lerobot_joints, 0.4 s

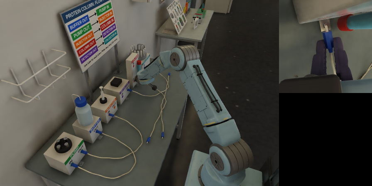R joints 44 52 12 88 -109 19 44, 610 -449 48, 44 -53 -72, 1 -80 60, 12. Torso joints 527. Base. Camera 192 491 821, 31 -70 -64, -92 -39 -2
{"j1.pos": 44.1, "j2.pos": 52.2, "j3.pos": 12.0, "j4.pos": 88.3, "j5.pos": -109.4, "j6.pos": 19.3, "j7.pos": 43.7, "grip.pos": 16, "t1.pos": 527.1, "forward.pos": 0.0, "left.pos": 0.0, "turn_left.pos": 0.0}

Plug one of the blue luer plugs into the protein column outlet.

{"j1.pos": 42.7, "j2.pos": 53.3, "j3.pos": 11.2, "j4.pos": 85.5, "j5.pos": -103.5, "j6.pos": 19.1, "j7.pos": 38.6, "grip.pos": 1, "t1.pos": 527.1, "forward.pos": 0.1, "left.pos": 0.0, "turn_left.pos": 0.0}
